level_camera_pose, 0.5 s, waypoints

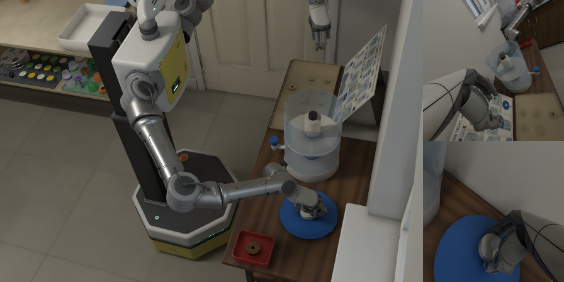R 146 1588 960, 2 100 -1, 95 -2 -32, 54, tips 13 15 134, 26 85 135, 7 85 136, -11 44 67. L 238 1269 1507, 0 100 0, -19 0 98, 44, tips 14 -21 134, 26 -81 136, 7 -81 135, -11 -43 71. Base. Camera 2382, -10 76 64, 99 13 0
R537897490502600499595498468054t500500500i500500500m500500500r500500500 L560817627500600500481500598044t500500500i500500500m500500500r500500500 B500500500

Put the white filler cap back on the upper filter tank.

R537872490502600499595498468039t501518498i499490498m500490498r500502494 L559817627500600500481500598044
